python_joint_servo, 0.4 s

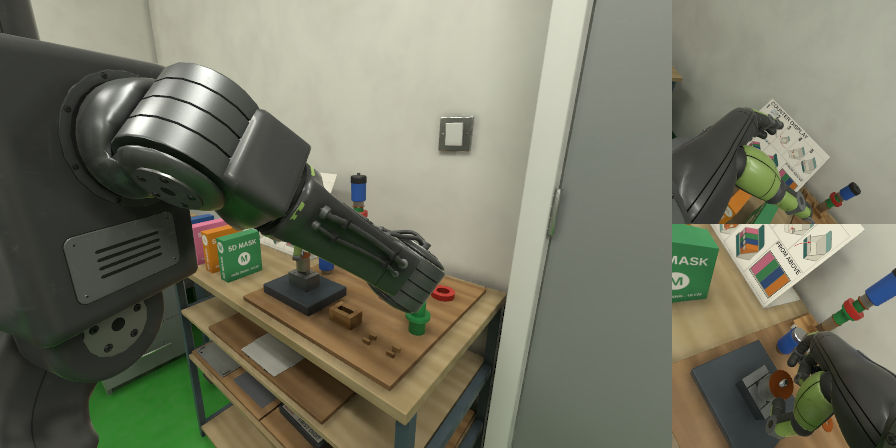R joints 45 30 -56 117 -154 91 -126, 467 -81 913, 0 0 -100, 99 15 0, 28, tips 16 17 107, 16 76 107, 6 43 74, -10 42 63, -21 39 58. L joints 10 47 34 135 69 -70 85, 429 299 1219, 53 -81 -25, -84 -54 -3, 96, tips 15 12 123, 21 -106 124, 4 -106 125, -13 -107 122, -28 -104 102. Torso joints 445. Base. Camera -175 -440 1213, 88 38 -29, 39 -92 -1
right.servo_j([0.791, 0.526, -0.985, 2.042, -2.689, 1.584, -2.202])
right.gripper.move(0.028)
right.move_thumb(0.016, 0.017, 0.107)
right.move_index(0.016, 0.076, 0.107)
right.move_middle(0.006, 0.043, 0.074)
right.move_ring(-0.010, 0.042, 0.063)
right.move_little(-0.021, 0.039, 0.058)
left.servo_j([0.175, 0.825, 0.592, 2.355, 1.210, -1.227, 1.492])
left.gripper.move(0.096)
left.move_thumb(0.015, 0.012, 0.123)
left.move_index(0.021, -0.106, 0.124)
left.move_middle(0.004, -0.106, 0.125)
left.move_ring(-0.013, -0.107, 0.122)
left.move_little(-0.028, -0.104, 0.102)
torso.move(0.445)
base.move(0.000, 0.000, 0.000)

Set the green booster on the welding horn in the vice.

right.servo_j([0.809, 0.533, -0.973, 2.059, -2.665, 1.607, -2.202])
right.move_ring(-0.010, 0.041, 0.065)
right.move_little(-0.021, 0.039, 0.059)
